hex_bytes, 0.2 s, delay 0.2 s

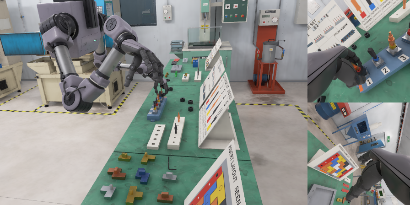R -46 223 728, -9 82 -57, 89 -19 -41, 96, tips 15 -12 123, 26 105 124, 5 106 125, -16 106 122, -40 102 103. L 18 598 1631, -1 100 -1, -97 -1 26, 35, tips 16 -22 124, 23 -73 125, 5 -71 125, -12 -43 56, -28 -40 51. Base. Camera 666, -2 38 93, 100 6 0

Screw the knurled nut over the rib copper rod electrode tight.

8008008008008008000008008008008008008008008008008008008008008008008028037FB7F77FA4AFBAF7F97C78008018308008008317FE7FF81484080580D83A800800800
